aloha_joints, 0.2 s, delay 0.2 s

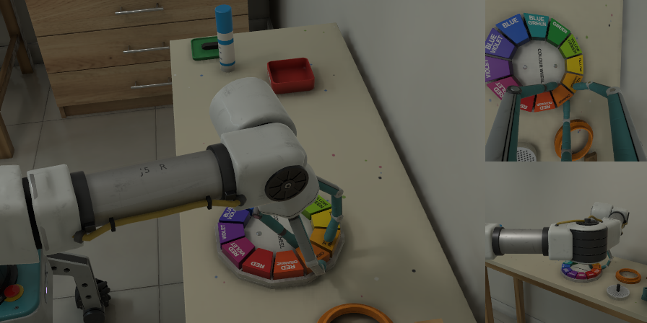R joints 108 73 -104 81 -82 65 -135, 656 -447 813, 31 12 -94, 76 -62 17, 39, tips 0 -27 199, 20 12 198, -22 14 199. Torso joints 219. Camera 459 -1030 1513, 13 75 -65, 97 -22 -6
[1.889, 1.267, -1.813, 1.416, -1.434, 1.141, -2.365, 0.22, 0.000, -0.027, 0.199, 0.020, 0.012, 0.198, -0.022, 0.014, 0.199, 0.219]

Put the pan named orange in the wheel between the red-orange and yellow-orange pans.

[1.883, 1.267, -1.810, 1.403, -1.413, 1.142, -2.382, 0.22, 0.000, -0.029, 0.199, 0.020, 0.011, 0.198, -0.022, 0.015, 0.199, 0.219]
